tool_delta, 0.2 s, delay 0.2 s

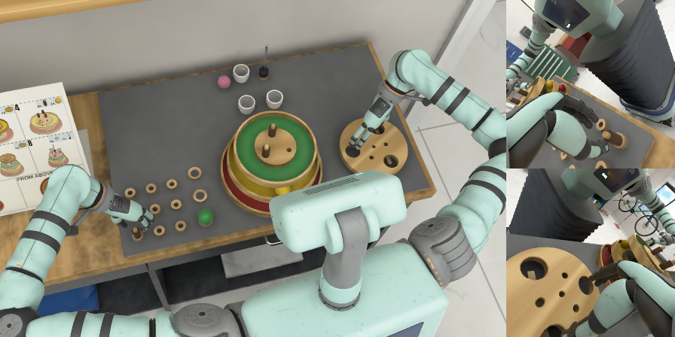R 343 1159 681, -1 100 0, -71 0 -70, 78, tips 13 -6 104, 18 85 106, 4 85 105. L -204 1142 425, 1 100 0, -100 1 2, 28, tips 13 -19 105, 20 -59 106, 5 -60 106. Base. Camera 1226, 4 89 45, 100 -5 0

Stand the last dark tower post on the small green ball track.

R500500500500500500501t500500500i500500500m500500500 L502503508499500500501t500499500i500500500m500501500 B500500500
